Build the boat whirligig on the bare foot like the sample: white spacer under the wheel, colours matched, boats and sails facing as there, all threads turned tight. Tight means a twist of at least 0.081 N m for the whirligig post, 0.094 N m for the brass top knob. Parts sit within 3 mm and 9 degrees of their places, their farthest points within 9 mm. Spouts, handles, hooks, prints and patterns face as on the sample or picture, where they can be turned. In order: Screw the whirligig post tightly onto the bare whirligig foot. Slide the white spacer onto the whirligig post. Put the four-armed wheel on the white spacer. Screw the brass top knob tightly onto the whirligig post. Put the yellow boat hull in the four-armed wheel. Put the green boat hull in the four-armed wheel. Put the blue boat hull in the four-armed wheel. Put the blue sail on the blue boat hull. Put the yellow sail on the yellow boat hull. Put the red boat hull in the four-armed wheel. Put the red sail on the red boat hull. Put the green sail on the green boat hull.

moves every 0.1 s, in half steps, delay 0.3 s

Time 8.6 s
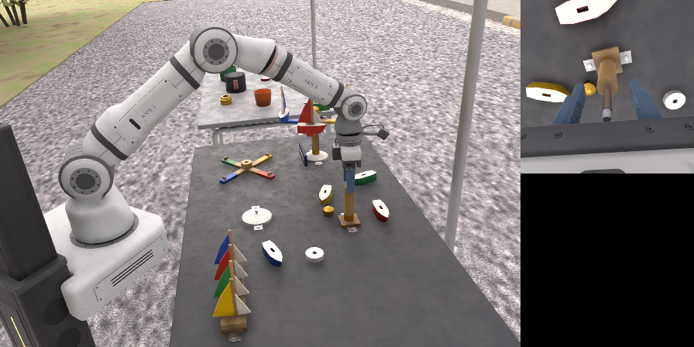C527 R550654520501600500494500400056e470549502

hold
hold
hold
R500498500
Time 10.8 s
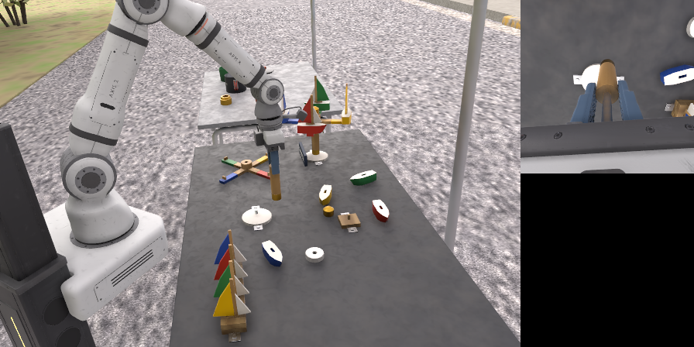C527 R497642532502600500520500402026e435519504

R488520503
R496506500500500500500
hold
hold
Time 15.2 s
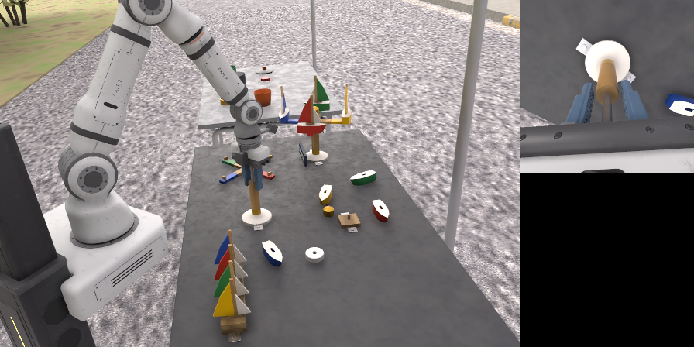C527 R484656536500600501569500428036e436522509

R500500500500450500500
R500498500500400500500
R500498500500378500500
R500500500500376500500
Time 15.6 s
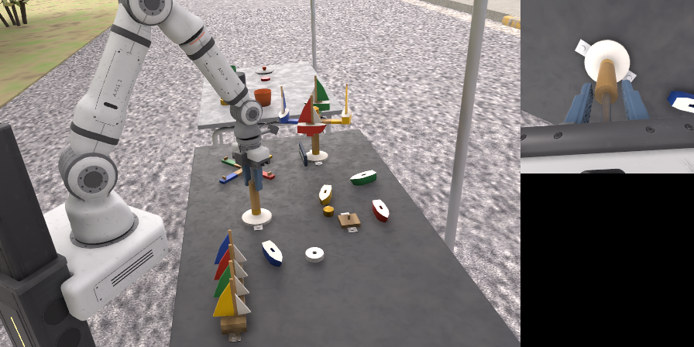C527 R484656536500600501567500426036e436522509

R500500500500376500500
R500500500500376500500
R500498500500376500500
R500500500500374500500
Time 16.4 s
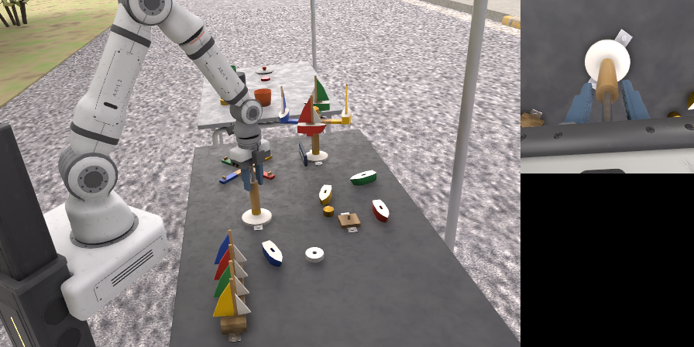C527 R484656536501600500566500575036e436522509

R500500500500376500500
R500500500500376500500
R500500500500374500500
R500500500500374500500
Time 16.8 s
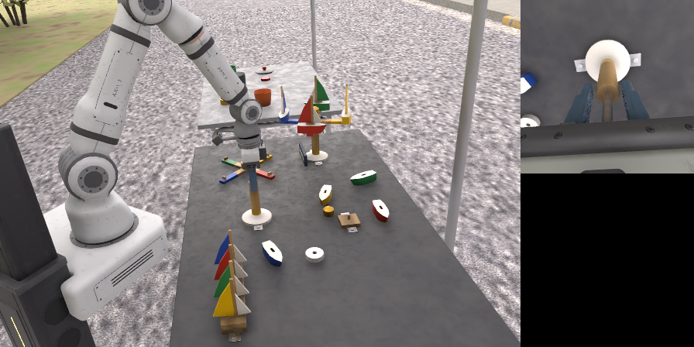C527 R484656536501600500483500599036e436521509

R500500498500376500500
R500500498500376500500
R500498500500376500500
R500498500500376500500
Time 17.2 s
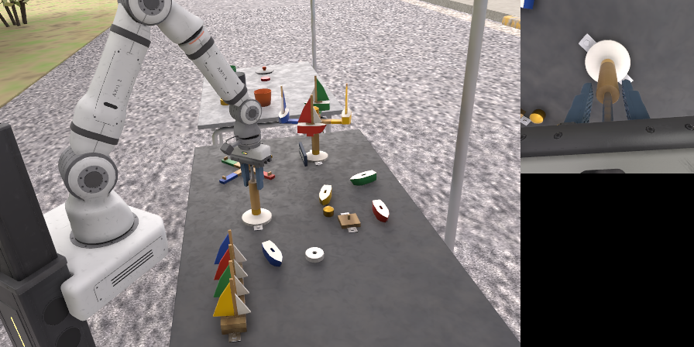C527 R484656536501600500413501548036e436521509

R500498500500376500500
R500500500500374500500
R500500500500374500500
R500500500500376500500
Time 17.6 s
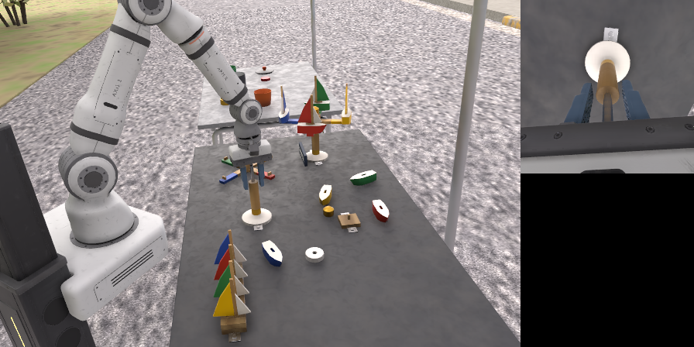C527 R484656536501600500407501463036e436521509

R500500500500376498500
R498500500500384498464
R498500500500424500500
R500498500
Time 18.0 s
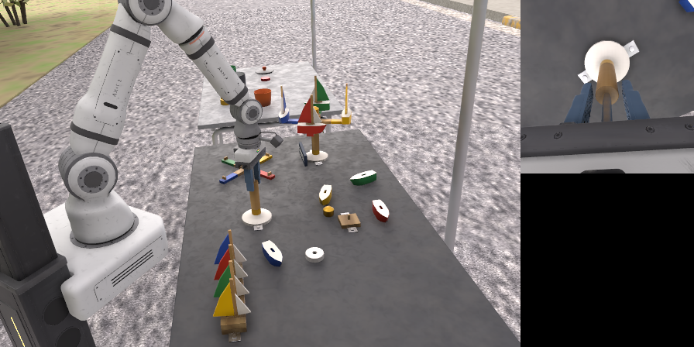C527 R484656536500600500471500404036e436521509

hold
R502498498500500500500
hold
hold
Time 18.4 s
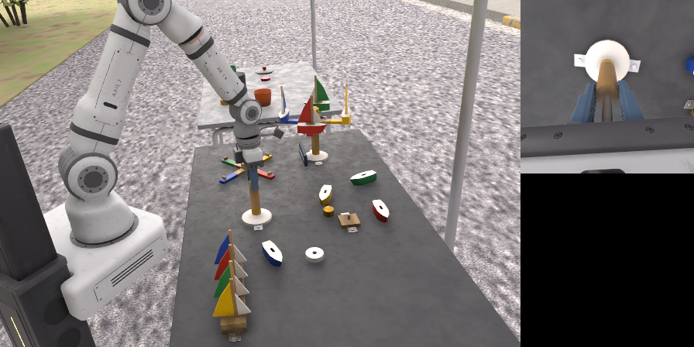C527 R484656536501600500527500404027e436521509

hold
R502500498500550500500
R500500498500600500500
R502500498500624500500
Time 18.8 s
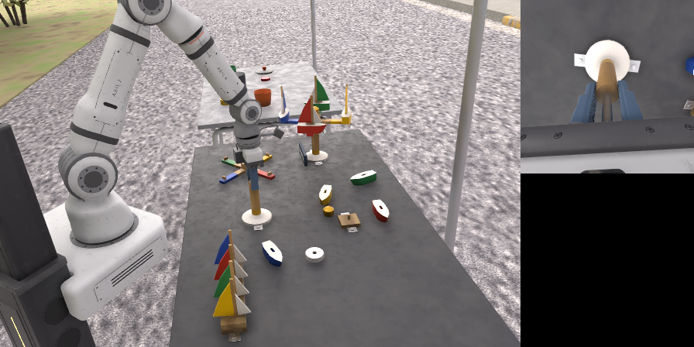C527 R484656536501600500527500404026e436521509

R502500498500626500500
R500500498500628500500
R500500498500628500500
R500500498500626500500
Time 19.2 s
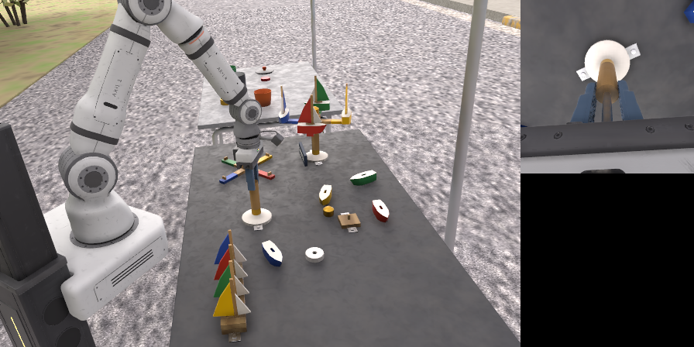C527 R484656536501600500462501407026e436521509

R500500498500626500500
R500500498500626500500
R500500498500628500500
R500500498500628500500
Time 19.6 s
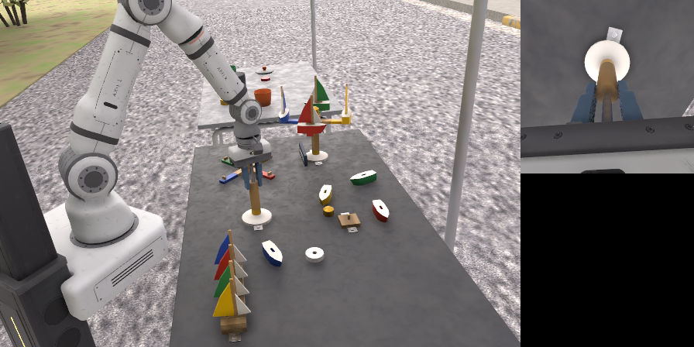C527 R484656536501600500404501472026e436521509

R500500498500626500500
R500500498500626500500
R500500498500626500500
R500500498500626500500
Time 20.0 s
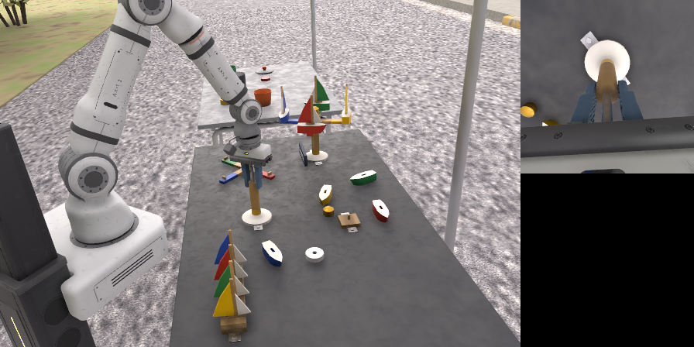C527 R484656536501600500418501557026e436521509

R500500498500624500500
R500500498500624500500
R500500498500624500500
R500500498500624500500
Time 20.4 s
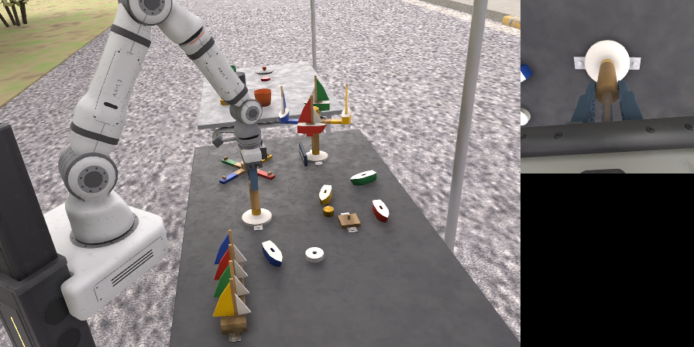C527 R484656536501600500494500600026e436522509

R500500498500624500500
R500500500500624500500
R500500500500626500500
R500500500500626500500
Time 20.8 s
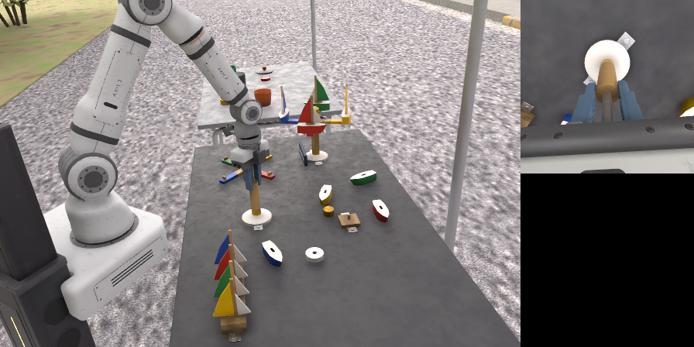C527 R484656536501600500574499568026e436522509

R500500500500624500500
R500500500500624500500
R500500500500616500510
R500500500500574500500
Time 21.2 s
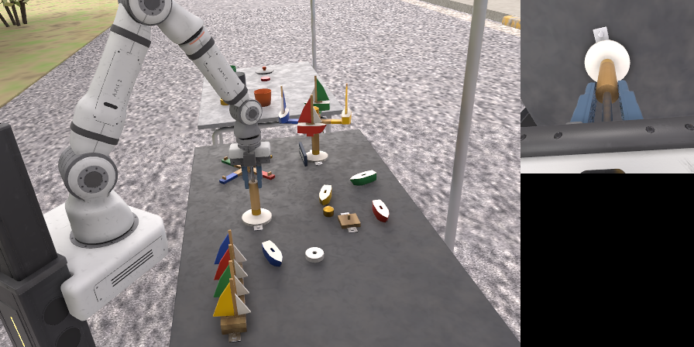C527 R484656536501600500599499485026e436522509

R500500498500530500500
hold
R500498500
hold
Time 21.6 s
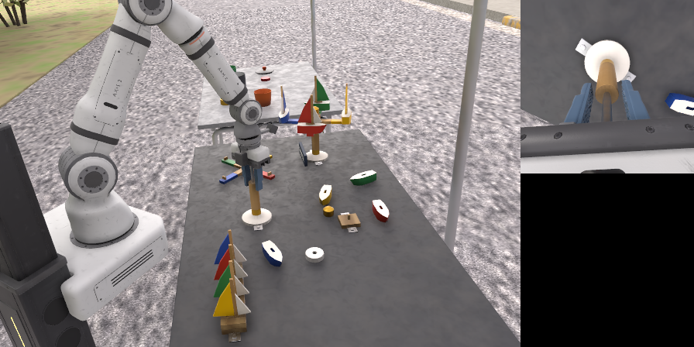C527 R484656536501600500569500427036e436522509

hold
hold
R500500500500450500500
R500500500500400500500
R500500500500376500500
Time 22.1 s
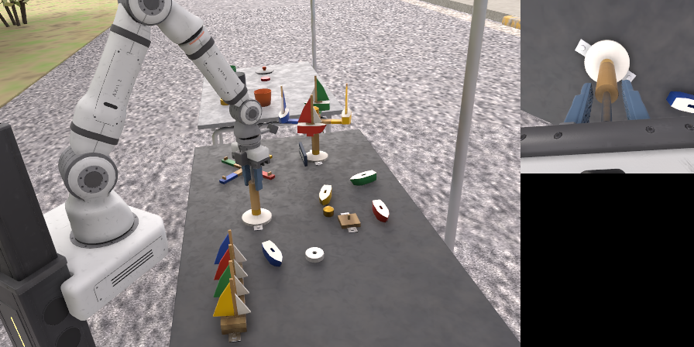C527 R484656536501600500568500427036e436521509

R500500500500376500500
R500500500500376500500
R500500500500376500500
R500500500500376500500
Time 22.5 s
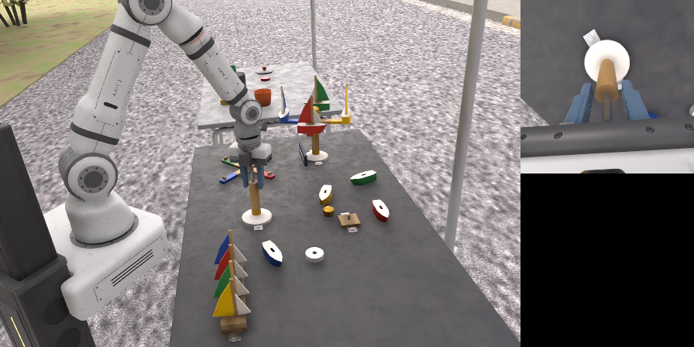C527 R484656536501600500597499474036e436522509

R500500500500376500500
R500500498500374500500
R500500498500374500500
R500498500500376500500
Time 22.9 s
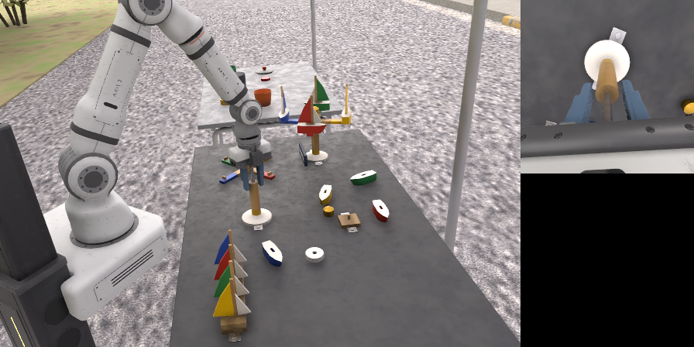C527 R484656536501600500581499559036e436522509

R500498500500376500500
R500500500500376500500
R500500500500376500500
R500500500500376500500
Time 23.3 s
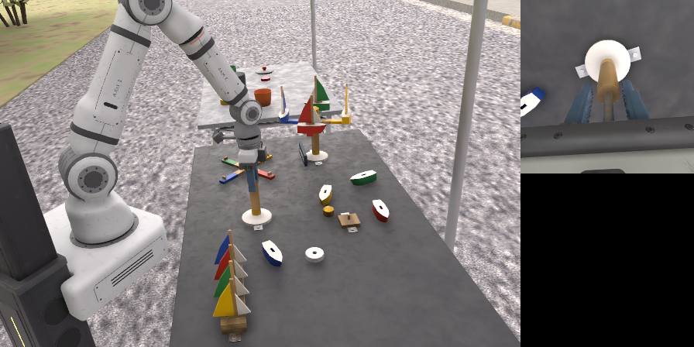C527 R484656535501600500504500600036e436522509

R500500500500374500500
R500500500500374500500
R500500500500376498500
R500500500500376498500
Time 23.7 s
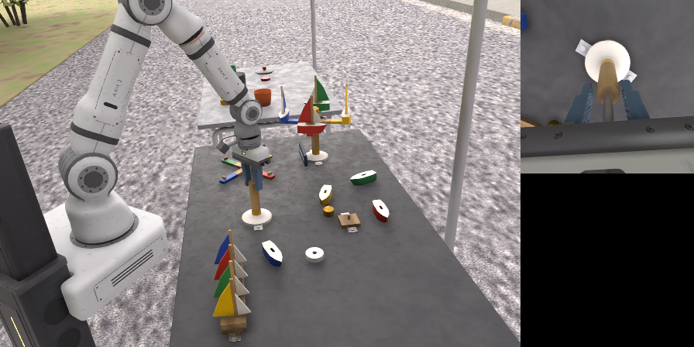C527 R484656536501600500425500566036e436522509

R500498500498376500500
R500498500498376500500
R500500500500374500500
R498500498500374500500
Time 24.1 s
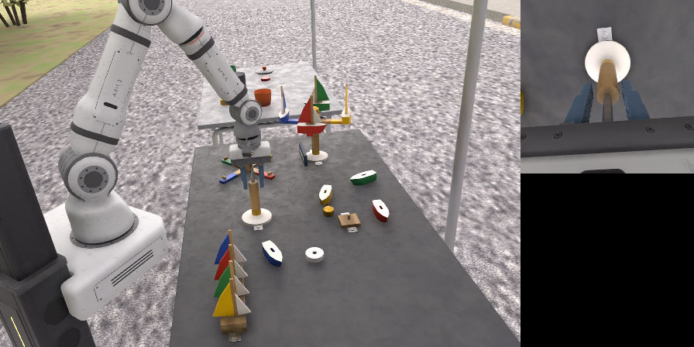C527 R484656536501600501401501483036e436521509

R500500500500376500500
R500500500500376500500
R500500500500384500464
R500500500500424500500
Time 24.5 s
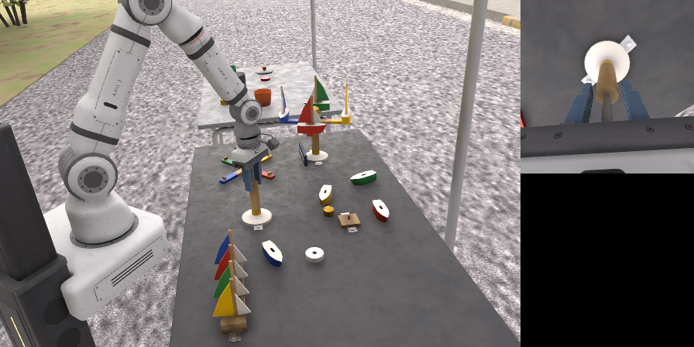C527 R484656535501600500452500412036e436522509

hold
hold
hold
hold
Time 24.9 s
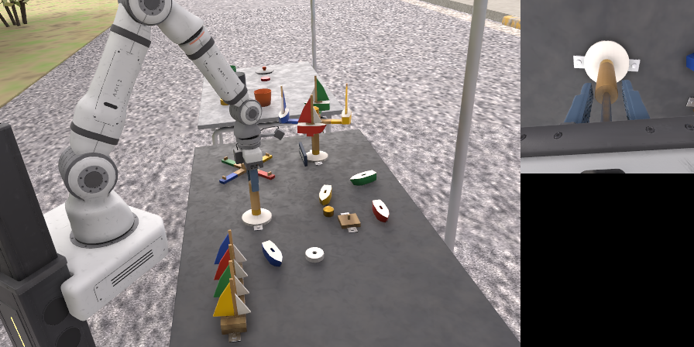C527 R484656536501600500526500403036e436522509

hold
hold
R500500498500550500500
R500500498500598500500
R500500498500622500500
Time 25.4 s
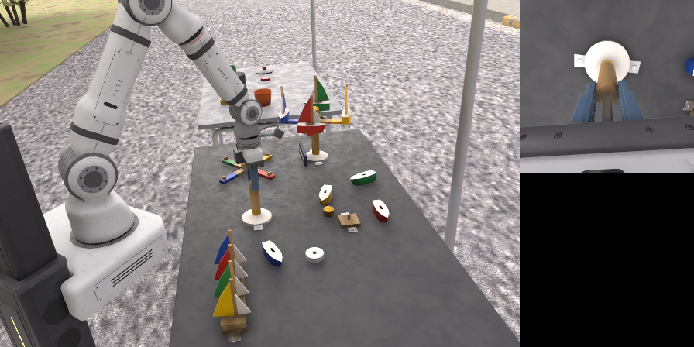C527 R484656536501600500527500404026e436522509

R500500498500624500500
R500500498500624500500
R500500498500624500500
R500500500500626500500
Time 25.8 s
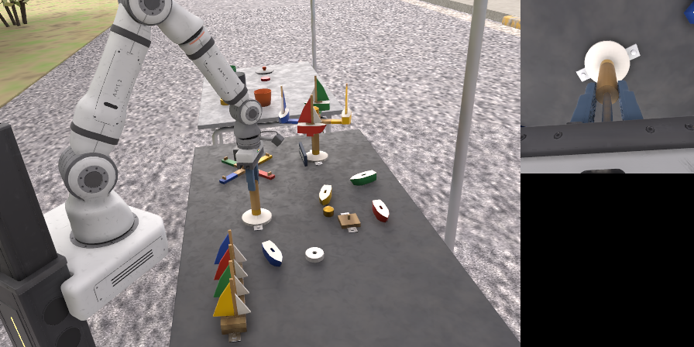C527 R484656536501600500462500408026e436522509

R500500500500626500500
R500500500500624500500
R500500500500624500500
R500500500500624500500
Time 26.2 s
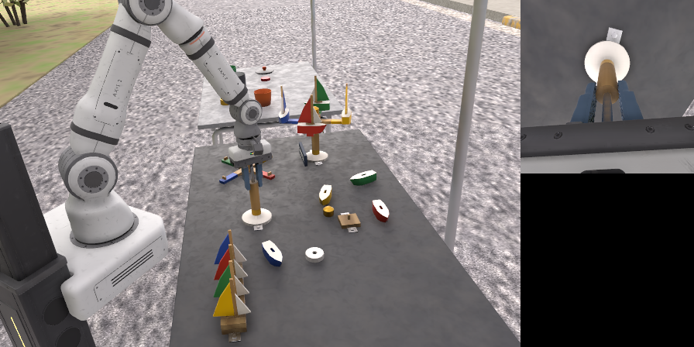C527 R484656536501600500404501472026e436522509

R502500500500624500500
R502500500500624498500
R502500498500626498500
R502500498500626500500
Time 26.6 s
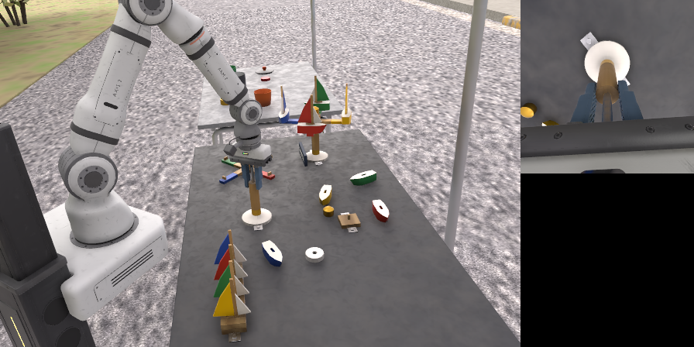C527 R484656536501600500418500557026e436522509

R502500498500624498500
R502500498500624498500
R502500498500624500500
R502500498500624500500
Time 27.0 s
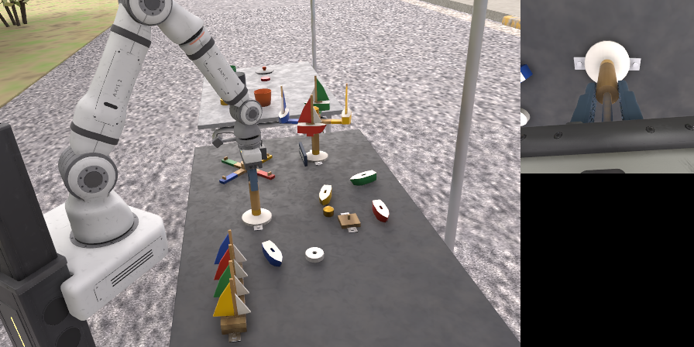C527 R484656536501600500493500600026e436522509

R502500498500624500500
R502500498500624500500
R502500498500626500500
R500500498500626500500
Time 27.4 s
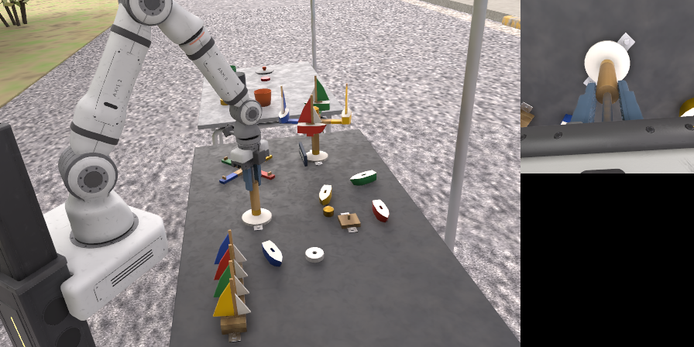C527 R484656536501600500573499568026e436522509

R500500498500624500500
R500500498500624500500
R500500498500616500500
R500500498500578500500
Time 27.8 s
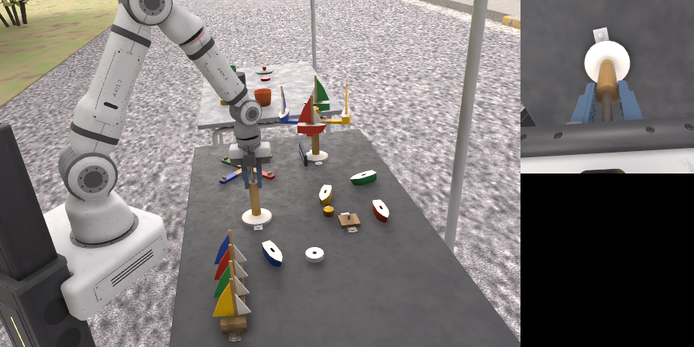C527 R484656536501600500599499485026e436522509

hold
hold
R502500498500504500500
R502500498500504500526
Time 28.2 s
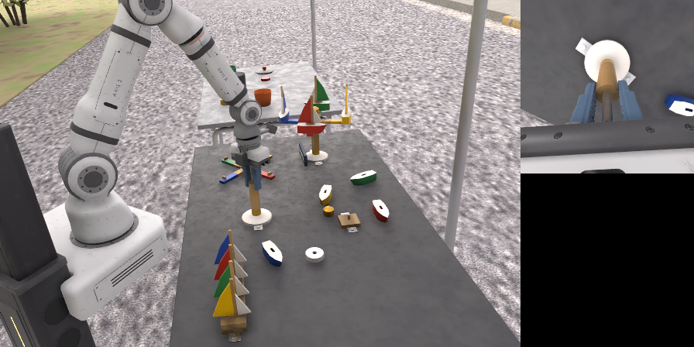C527 R484656536501600500570500429027e436522509

hold
hold
hold
hold
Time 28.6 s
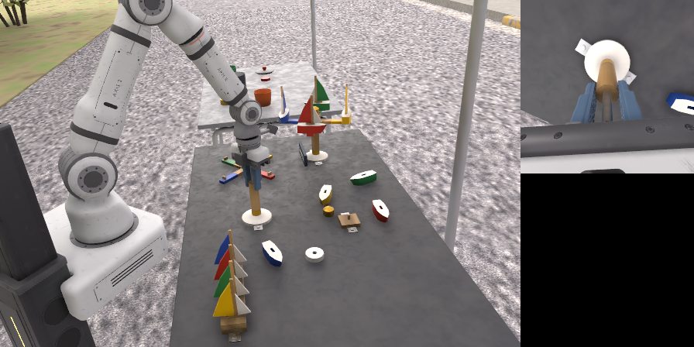C527 R484656536501600500569500428026e436522509

hold
R500496500500500500517
R500480500
R500458502
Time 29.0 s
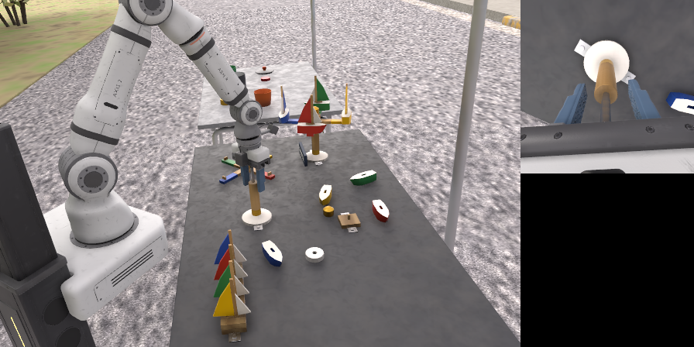C527 R484656535501600500568500427052e436522509

R498432500
R498414496
R496410481500500498500
R494422461502502496500
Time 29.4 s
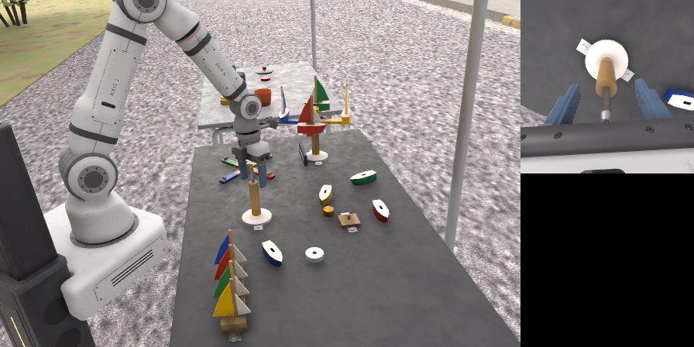C527 R484651536501600500568500427069e434520507

R495454429507506493500
R499488405513508487500
R513512395516510481500
R526522398516512478500
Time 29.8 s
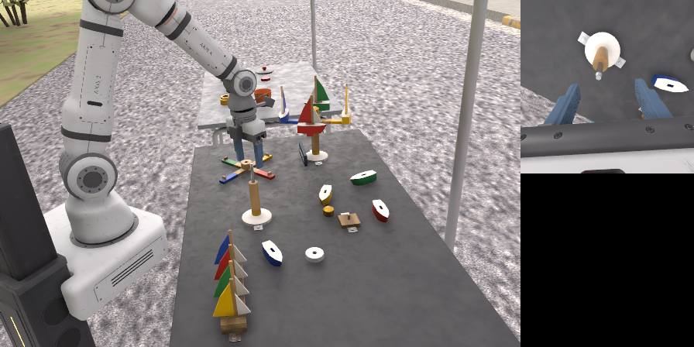C527 R483633530503600502567499426069e421513499

R542532406516512478500
R551538415516510478500
R555540429514510479500
R554538443510510481500
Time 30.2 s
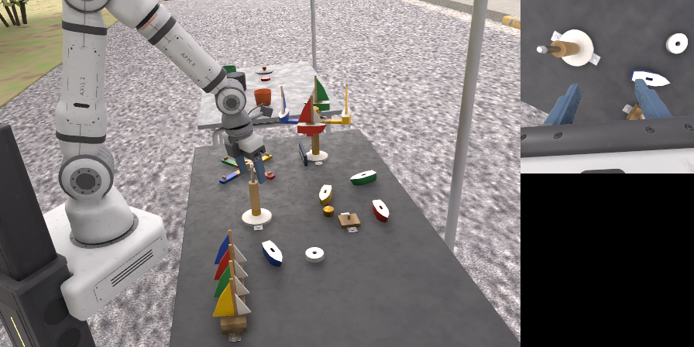C527 R486636509517598513562500421069e415510489

R551536457508508485500
R550534465508506485500
R551534469510506485500
R553538471510508485500
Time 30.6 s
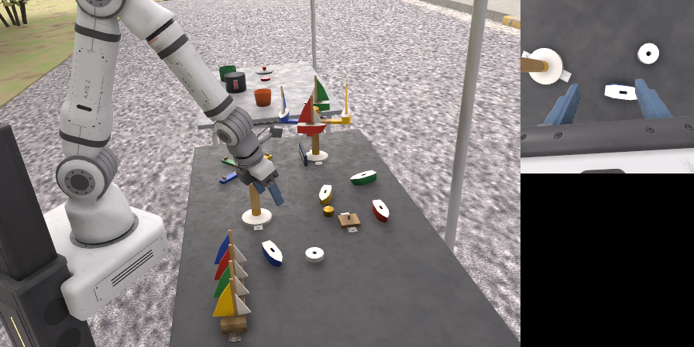C527 R497644495531593520556499417069e424513484

R559544476510508483500
R564550478510508481500
R566562481510510479500
R562572484508510481500
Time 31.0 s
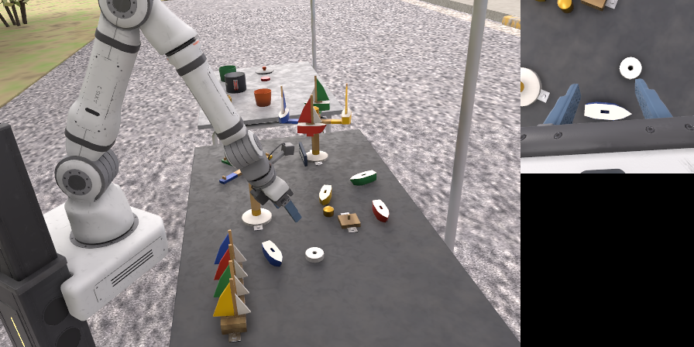C527 R508652488541588525551500414069e437518479

R545568490505506486500
R524552496
R508528499
R502508500500500498500
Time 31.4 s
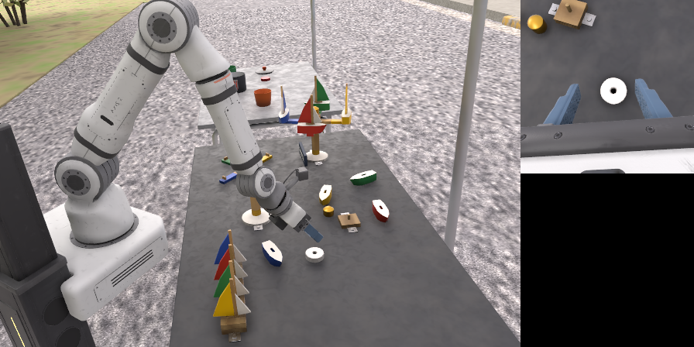C527 R520666485554580527546500411069e454530474

hold
hold
hold
R500500500
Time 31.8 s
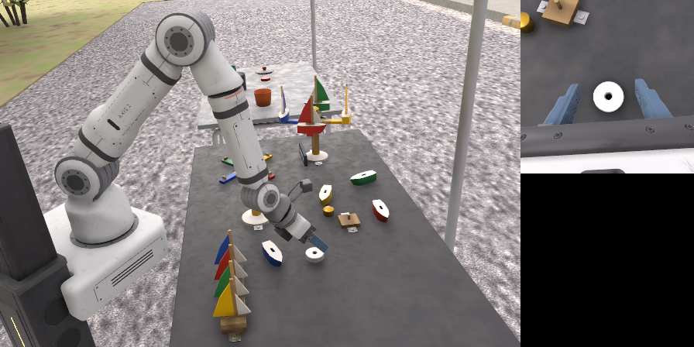C527 R522671484555579528546499411069e461536473

R500506500
R500518500
R500530500500502500500
R500538500
R498536500500500500488
R498528500
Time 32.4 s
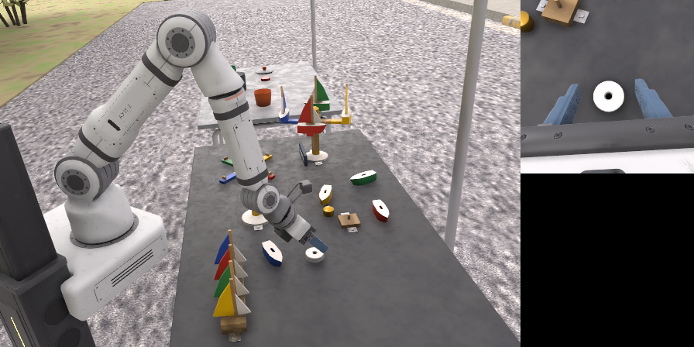C527 R522672484555578528546499411069e462537473

R500518500500500500460
R500510500500500500460
R500504500500500500460
R500502500500500500490
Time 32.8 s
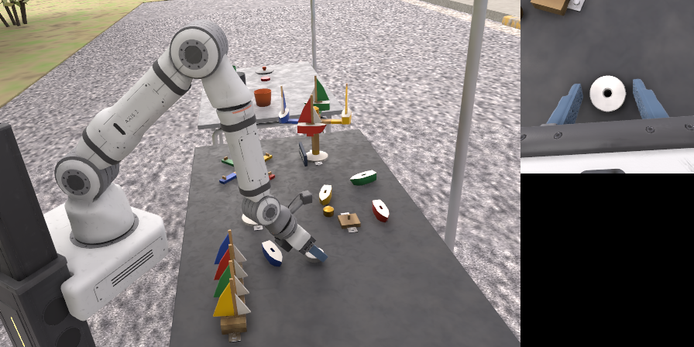C527 R522679484555579528545499411060e467543472

R500502500500500500490
R500502500500500500490
R500494500
R498476502
R489450513500496500500
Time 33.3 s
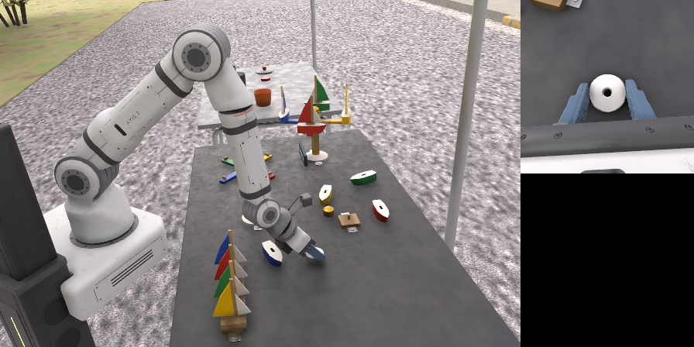C527 R522681484555578528546499411046e468544472

R475426530500490500500
R461414544500484500500
R452410554500478500500
R446414559500474500500
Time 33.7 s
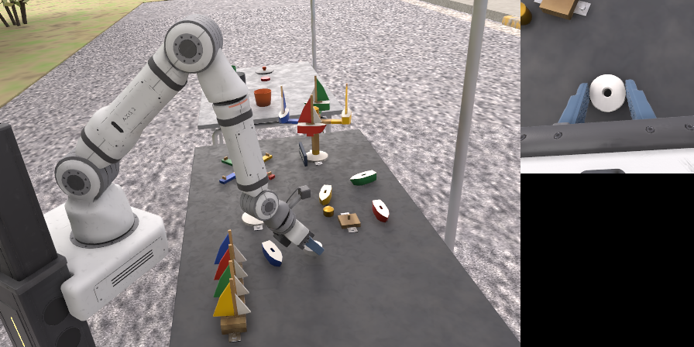C527 R521674486555579529547499412046e465540473

R443418563500474500500
R443420565500474500500
R441422566502472502500
R439424568502472502500
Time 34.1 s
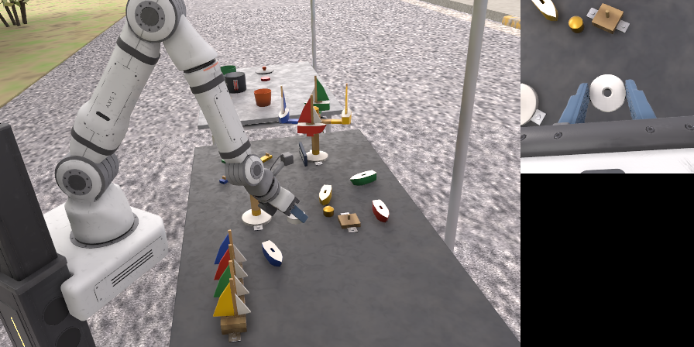C527 R511656497550578536560499420046e448525478

R437428570500474500500
R436432572500474500500
R434440574502476500500
R443458565502482500500
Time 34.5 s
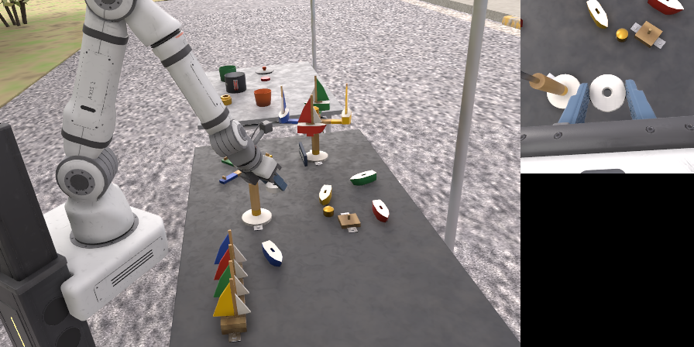C527 R498639511542579545574499433046e428514483

R457486548502488502500
R475504528
R493508511
hold
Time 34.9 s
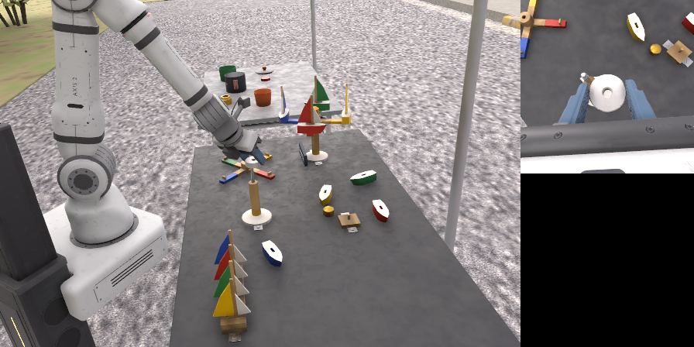C527 R486629525536579551583498444046e410509486

R500500500
hold
R499500506
R500500518
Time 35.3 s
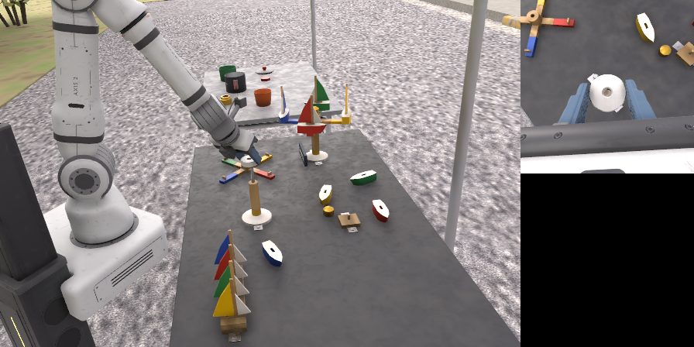C527 R484630528534579552584500445046e410509487

R501504528
R502506536
R503508534
R501508526500500498500
R500510516
